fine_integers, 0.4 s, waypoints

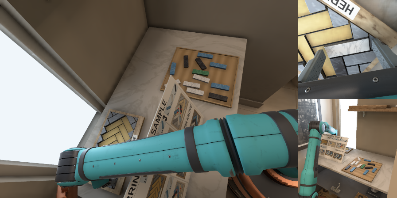R 871 228 36, 0 -1 -100, -65 76 0, 88. Base. Camera 623 198 649, 22 -43 -88, -97 -21 -14
87134,22796,3619,10842,-29442,73,8817,0,0,0

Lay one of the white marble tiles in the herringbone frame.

86603,20123,6403,10853,-29475,60,8517,-2,-1,-1
